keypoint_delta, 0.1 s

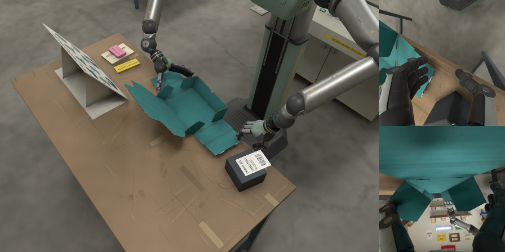R -55 1002 1025, 57 50 -65, 76 -1 65, 126, tips 0 -95 132, 23 94 134, 0 94 134, -23 94 134. L 256 1017 716, -35 91 24, 76 42 -50, 56, tips 0 37 145, 23 -37 147, 0 -36 146, -23 -36 147. Base. Camera 1053, 1 79 61, 100 -1 0

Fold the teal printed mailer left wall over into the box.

R497499506500500500500500500t500503502i500498501m500500500r500498501 L497487500505501497498499503t500500500i500500499m500500500r500500500 B500500500
